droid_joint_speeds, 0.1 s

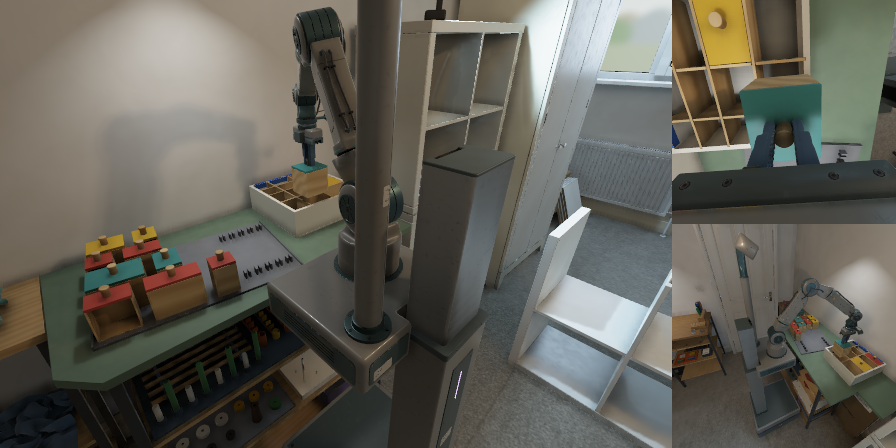R joints 8 28 -21 97 11 57 60, 533 -205 248, 0 -1 -100, -100 3 0, 19. Torso joints 611. Base. Camera -382 501 617, 65 -59 -48, -68 -74 -2

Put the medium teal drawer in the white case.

[0.09, 0.14, 0.01, -0.06, 0.05, -0.05, -0.09, 1.00, 0.000, 0.000, 0.000, 0.00]
